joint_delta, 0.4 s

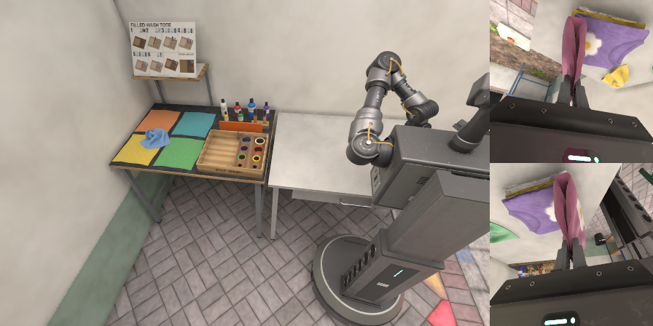R joints 106 50 -105 121 -56 32 53, 401 -193 1009, -28 50 -82, -89 -46 2, 7. L joints 114 -3 -103 139 -54 -28 166, 332 -75 1009, 25 -51 -82, 89 46 -2, 6. Torso joints 725. Base. Camera -644 475 1855, 63 22 -74, 27 -96 -6

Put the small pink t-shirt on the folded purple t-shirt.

R483427487403478543481497 L429601498466544537367498 B500500500
